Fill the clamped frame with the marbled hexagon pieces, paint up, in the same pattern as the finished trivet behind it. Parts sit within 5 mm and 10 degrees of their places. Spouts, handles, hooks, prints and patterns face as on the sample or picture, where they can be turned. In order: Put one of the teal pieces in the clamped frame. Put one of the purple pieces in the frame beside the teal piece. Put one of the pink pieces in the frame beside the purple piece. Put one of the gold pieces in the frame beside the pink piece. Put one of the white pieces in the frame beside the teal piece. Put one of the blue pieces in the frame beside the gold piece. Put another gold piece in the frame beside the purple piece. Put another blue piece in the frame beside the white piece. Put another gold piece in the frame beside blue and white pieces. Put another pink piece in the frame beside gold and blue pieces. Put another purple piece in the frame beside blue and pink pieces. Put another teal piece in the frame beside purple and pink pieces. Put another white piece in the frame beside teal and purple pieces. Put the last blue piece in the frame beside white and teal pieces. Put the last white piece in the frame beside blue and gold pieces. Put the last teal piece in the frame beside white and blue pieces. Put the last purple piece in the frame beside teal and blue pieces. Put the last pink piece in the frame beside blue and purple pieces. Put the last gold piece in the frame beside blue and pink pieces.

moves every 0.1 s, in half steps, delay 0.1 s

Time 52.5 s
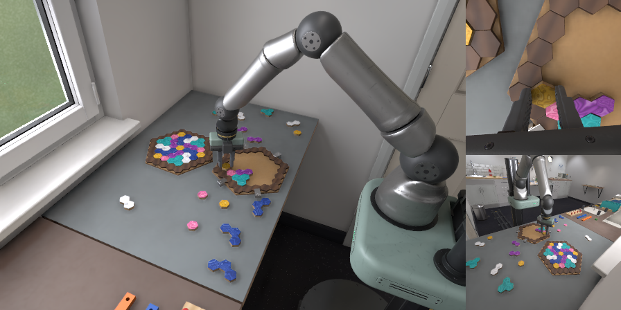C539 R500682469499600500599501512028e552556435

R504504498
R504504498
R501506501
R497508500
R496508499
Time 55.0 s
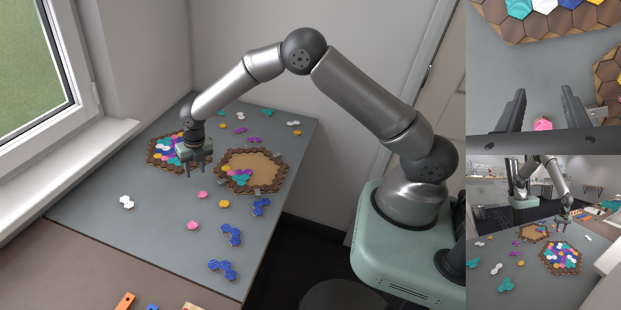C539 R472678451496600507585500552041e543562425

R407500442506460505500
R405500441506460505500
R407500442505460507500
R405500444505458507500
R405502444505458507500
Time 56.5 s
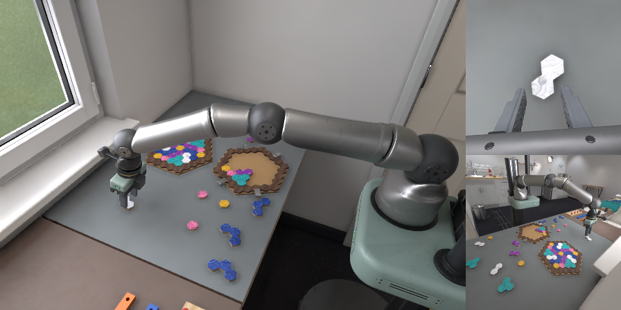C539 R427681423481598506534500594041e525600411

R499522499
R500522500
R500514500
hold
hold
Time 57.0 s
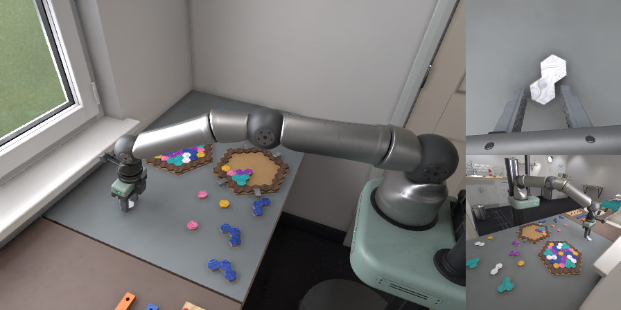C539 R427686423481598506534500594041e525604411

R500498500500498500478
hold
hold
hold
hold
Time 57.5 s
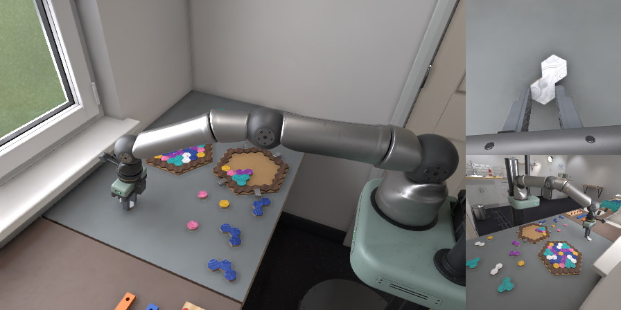C539 R427686423481598506533500594028e525604411

hold
R500478500
R504458501500498500500
R526458510500484500500
R552472520500468500500
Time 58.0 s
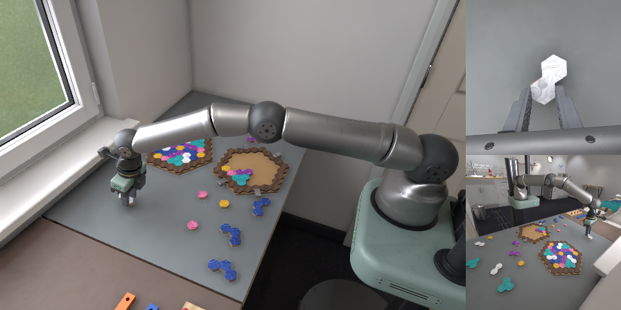C539 R428680423481598506530500595028e525600411

R576482529500456500500
R592490530499446499500e553404570
R598498532500442497500e558422576
R599500533500442497500
R599502531499442499500
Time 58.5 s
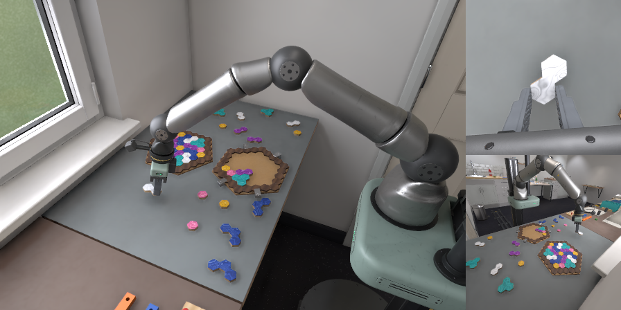C539 R450676431480598497484500599028e537573427

R599502533499442499500
R598500535500442500500
R596500534500442500500
R598500535499442499500
R599502533500442497500
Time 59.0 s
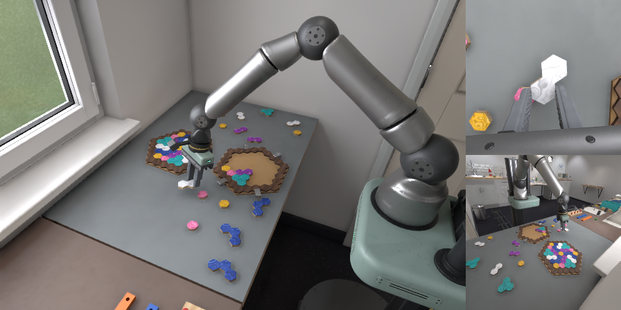C539 R475676440484598488438499579028e554562446

R598500535500442500500
R598500535500442500500
R599500536499442499500
R598502535500442497500
R599504536501442499500
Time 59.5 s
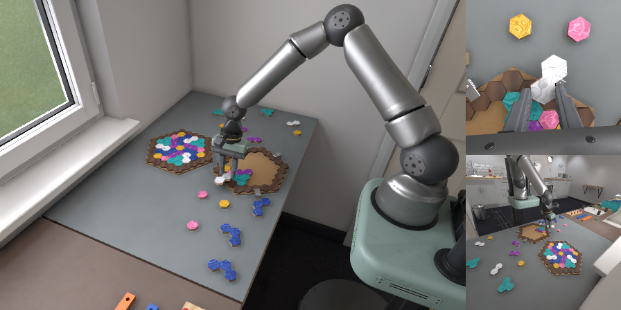C539 R502677449493598481406500534028e573558461

R595508535500444500500
R576516526500456500500
R550522519500470500500
R524514509500484500500
hold
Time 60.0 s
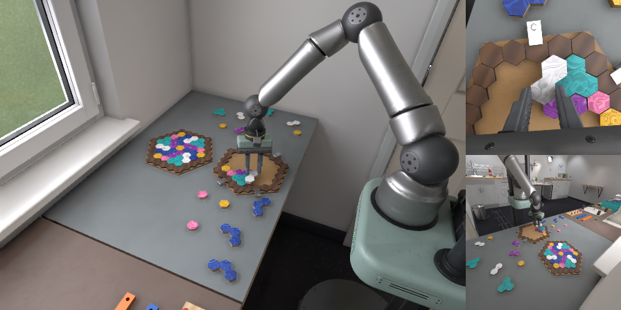C539 R525680458502598480401500489028e587558469

R500500500
R500500500
R500500500500500500500
R500504500503498503500
R500508500506498508500
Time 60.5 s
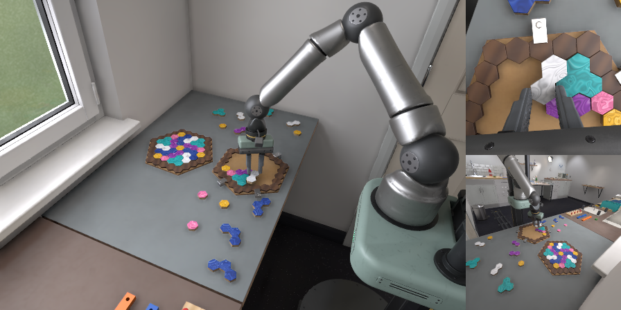C539 R525680458502598481401499488028e588558469

R500508500
R500506500
R499504501
R499502504
R499504504
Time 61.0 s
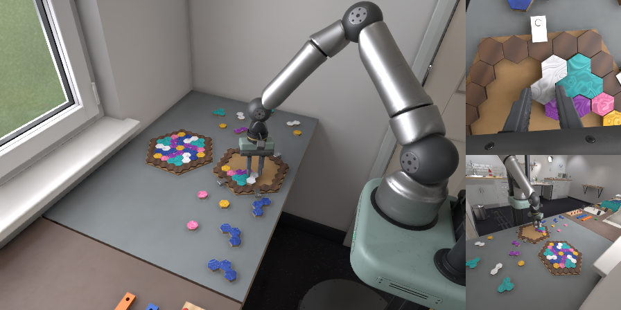C539 R525682458499599483401496487028e587558469

R499506501
R500506497
hold
R500500497
hold
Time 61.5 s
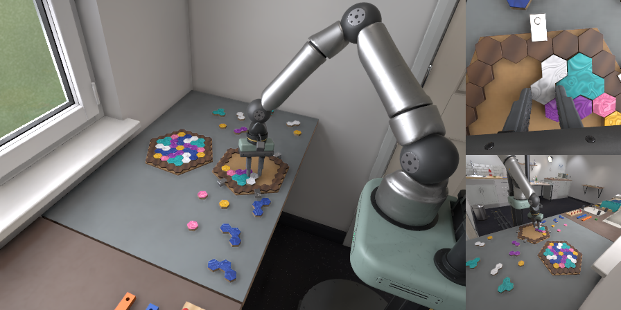C539 R525683458499599483401496487028e587558469

hold
hold
R500500500500500500510
R500500500500500500506
hold
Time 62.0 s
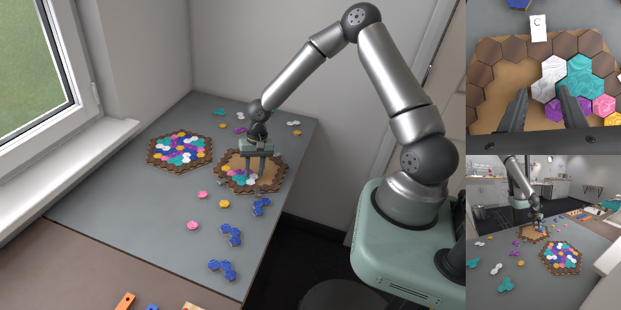C539 R525683458499599483401496487036e587558469

hold
hold
hold
R500486500
R500472494500500500507
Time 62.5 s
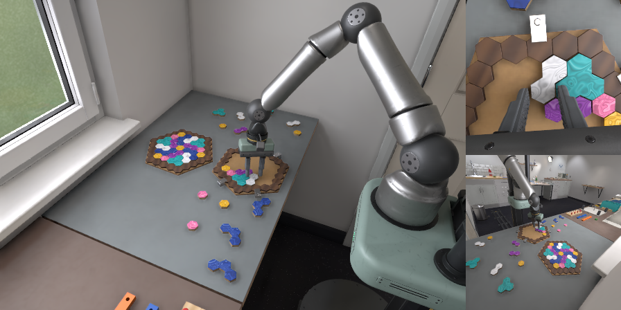C539 R525683458499599483401496487034e587558469

R494474471
R487486443503502500500
R480494417506504500500e461474457
R481496402506506500500e452474449
R479498398506506500500
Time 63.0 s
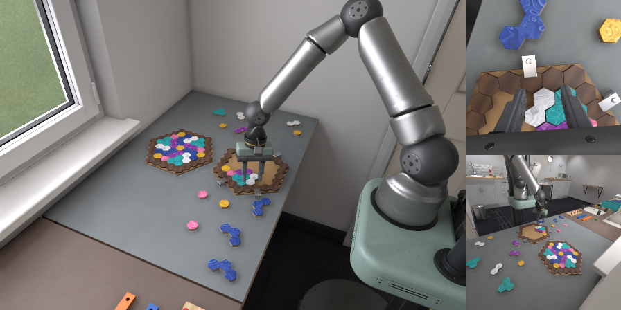C539 R522678444498599486401497489041e583552462

R479500398504506498500
R479500395504506498500
R479500395506506500500
R479500395506504500500
R478500396506504500500
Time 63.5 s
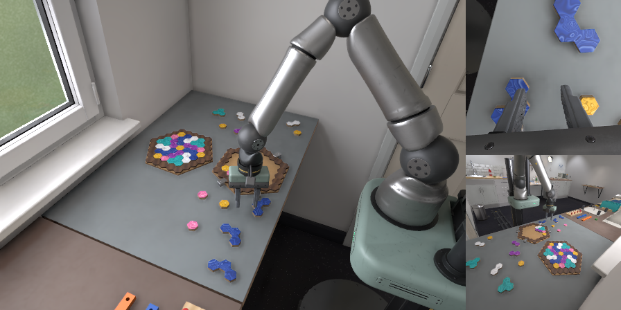C539 R516678415498600491400498495041e567547443

R479498398504506498500
R478498396504506498500
R479500398506506500500
R481502396506504500500
R478504396504504498500
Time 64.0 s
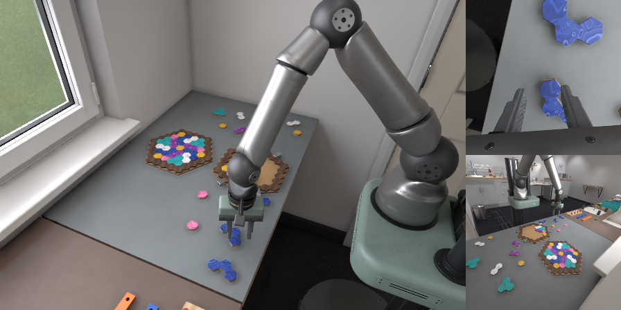C539 R511678389499600496400499499041e555546421

R480508400504506498500
R485514419504504498500
R490518445503502500500
R493514475
hold
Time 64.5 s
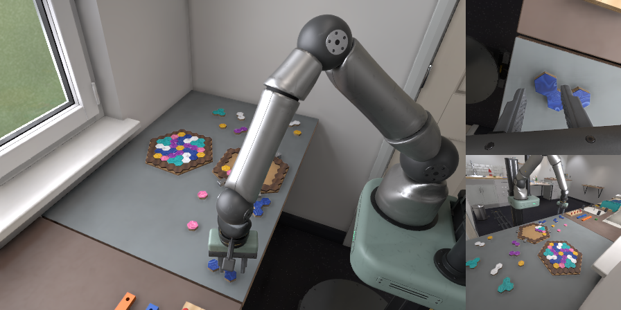C539 R506681365500600500400500503041e547550404

R501500501500500500500
hold
hold
hold
R496508499
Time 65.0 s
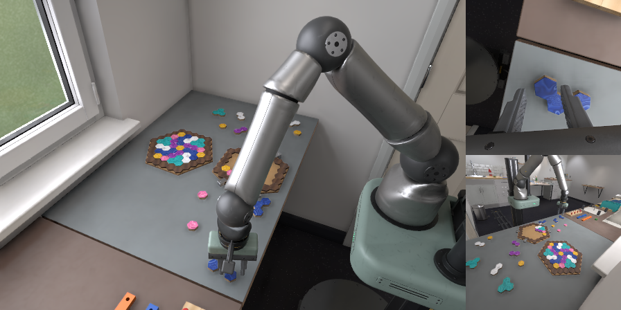C539 R506682365500600500400500503041e546551403

R494518497500502500500
R496522499
R499520499
R500512500
R500504500
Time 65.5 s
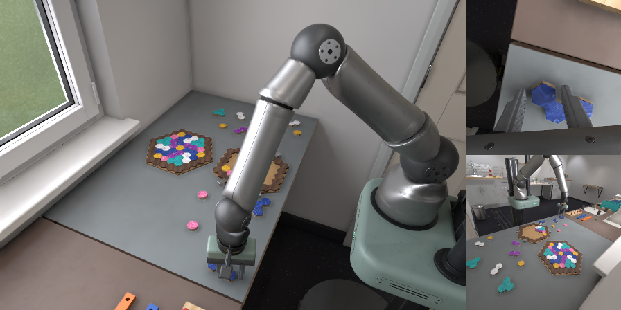C539 R506686364500600500400500504041e544554402

hold
R500500500500500500478
hold
hold
hold
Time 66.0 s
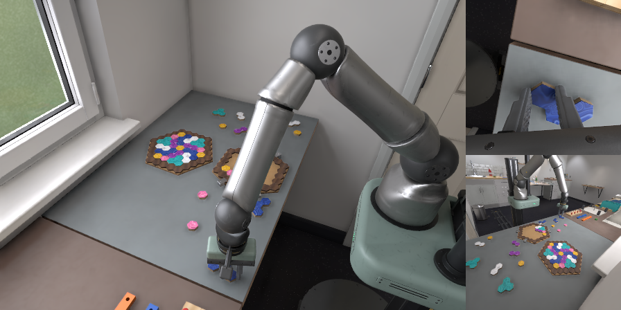C539 R506686364500600500400500504028e543554402

hold
hold
R500478500
R499456504500504500500
R499458531500524500500
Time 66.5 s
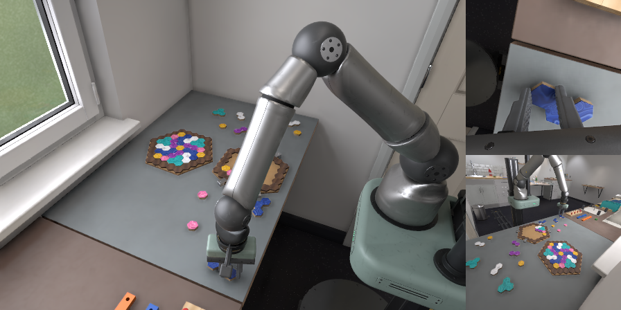C539 R505683365500600500400500504028e544553402

R499472561500546500500
R499484588499566499500
R498492603500580500500e525482541
R498498612500584500500e522486539
R501500612501584499500e520490532
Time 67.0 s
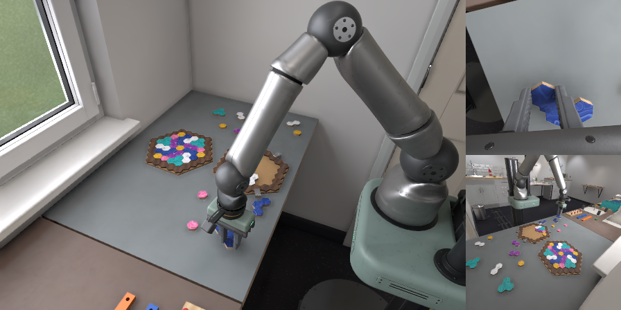C539 R505677382500600500414500550028e552546410

R500498610501584499500
R497500611500584500500
R497500611500584500500
R498500612500584500500
R500500610501584501500
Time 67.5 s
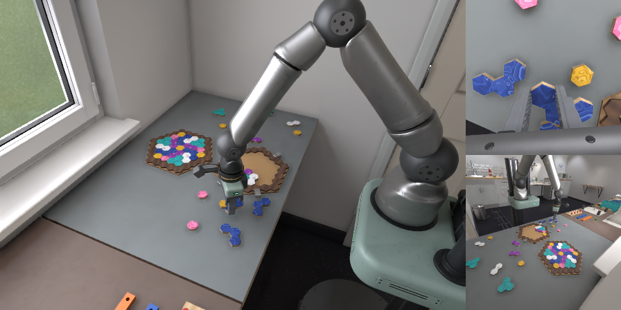C539 R505677416500600500486500599028e556544419

R498500609501584501500
R498500609500584500500
R498500612500586500500
R498500612500586500500
R498502609500584500500
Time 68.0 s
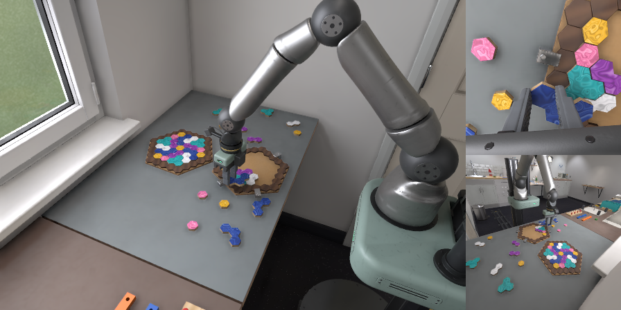C539 R504677447500600500563500578028e557547427

R500504610501584499500
R498508606501580499500
R497516584501564501500
R499520558501544501500
R500514530501522501500
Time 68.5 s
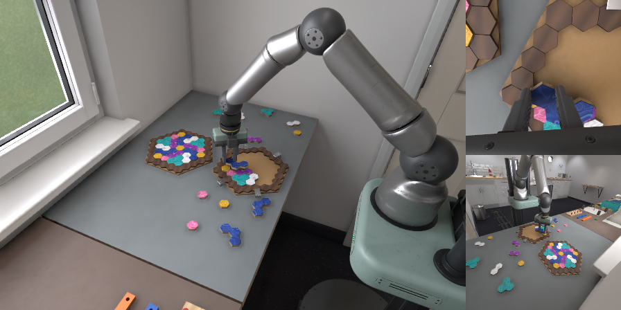C539 R504680474500600500598500518028e554555435

R500506508500506500500
hold
hold
hold
R500506500
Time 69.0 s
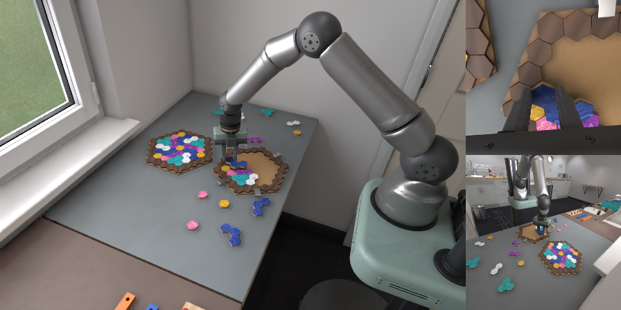C539 R504681476500600500599500512028e552557437

R500508500
R500508500
R501506499
R501504496
R501504496
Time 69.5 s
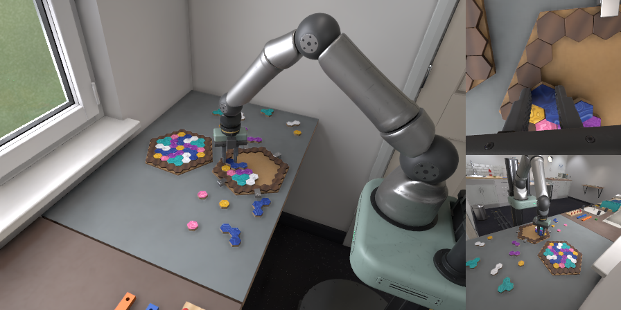C539 R504683476500600500599500512028e552558437

R500504497
R500508500
R497508500
R497506500
hold
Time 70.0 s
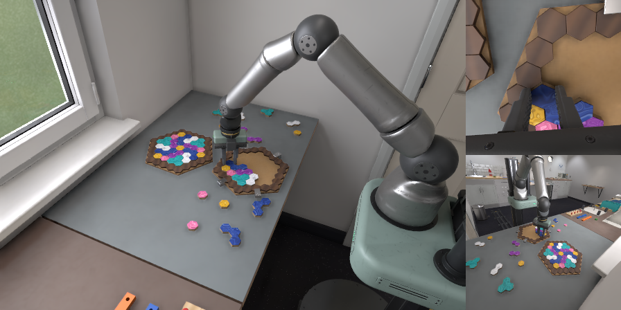C539 R503684475500600500599500512028e551559437

hold
hold
R500500500500500500510
R500500500500500500506
hold
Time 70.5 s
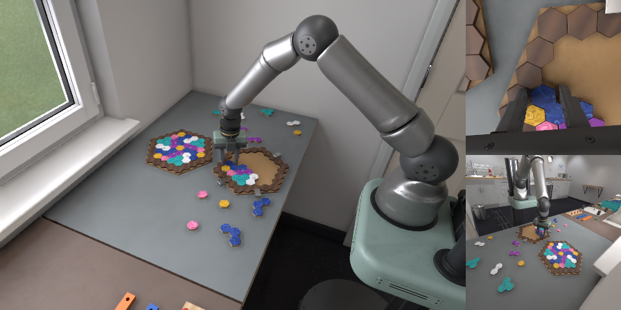C539 R503685475500600500599500512038e551559437

hold
hold
hold
R500486500
R500472494500496500507
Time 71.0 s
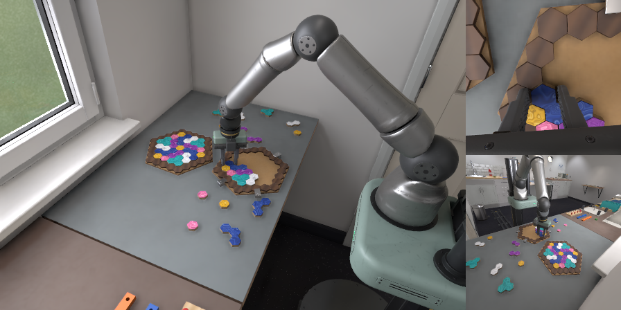C539 R503684475500600500599500512034e551559437

R498470469500476500500
R497476441500452500500
R496486415500430500500
R494492400500416500500
R492496393500412500500
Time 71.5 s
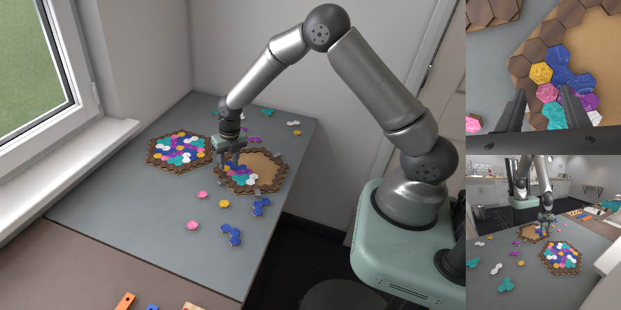C539 R503678461500600500586500552041e554552433

R492500393500412500500
R495504393500412500500
R495508395499414499500
R495514420500432500500e491504489
R496520445500454500500
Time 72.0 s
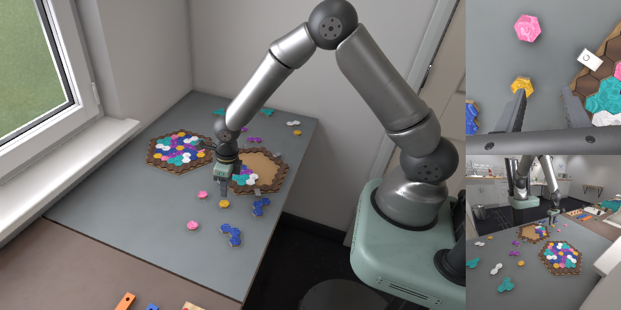C539 R501679432500600500520500598041e555548425

R499514472500478500500
R500504492500494500500
R500500500
hold
R500502500
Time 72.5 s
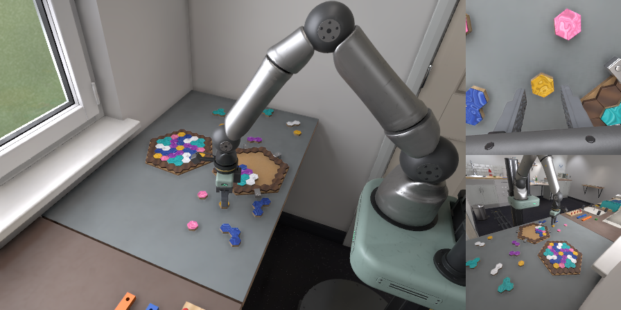C539 R501681427500600500505500600041e553549424

R501508501499498499500
R500516500500494500500
R500522500
R500520500
R500512500
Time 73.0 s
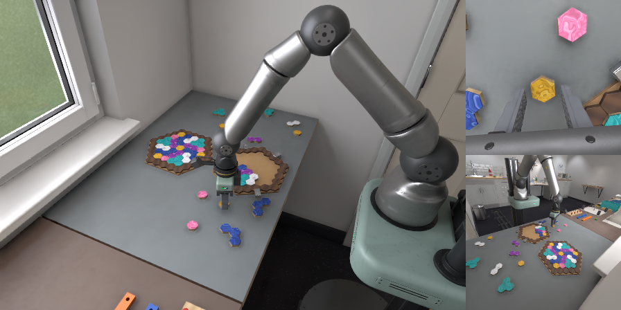C539 R501685427500600500502500600041e551551424

hold
hold
R500500500500500500478
hold
hold
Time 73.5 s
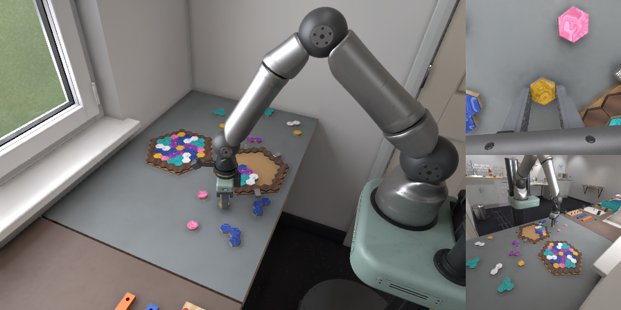C539 R501686427500600500502500600029e551552424

hold
hold
hold
R500478500
R503458506500498500500
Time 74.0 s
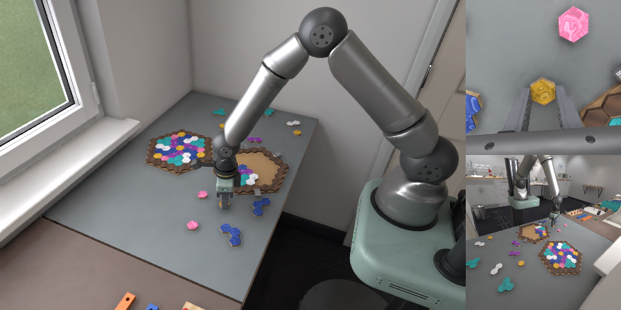C539 R501686427500600500502500600028e551552424

R515458528499488499500
R528472555499478499500
R541484577500468500500
R550492591500460500500
R553496599500458500500
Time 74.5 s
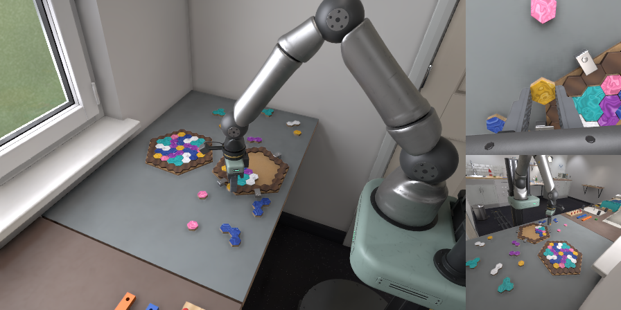C539 R508677440500600500482500598028e560546431

R552500601500458500500
R550504600500458500500
R549508595500460500500
R540516574500468500500
R528522550503478500500
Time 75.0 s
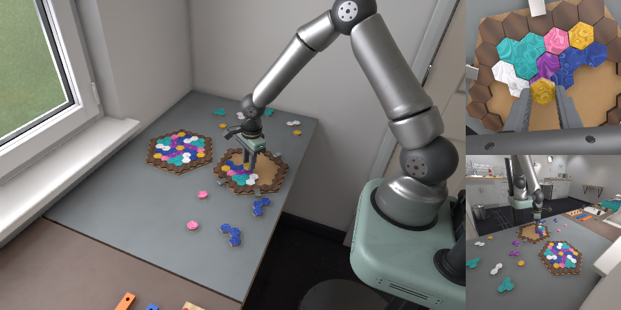C539 R520678465500600499449500586028e573547449

R513514525503488500500
R503504508
R500500500500500500500
hold
hold
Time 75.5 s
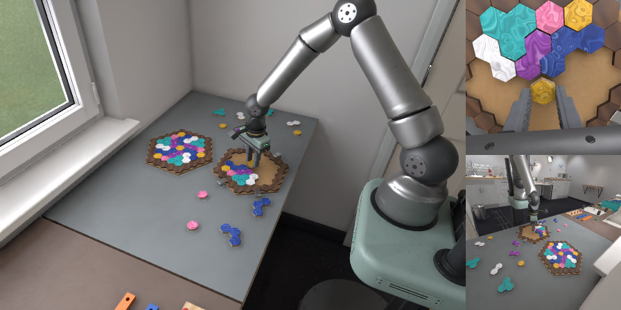C539 R524681471500600500440500580028e575550454

R499504499
R497508500
R499510501
R500510500
R501510499
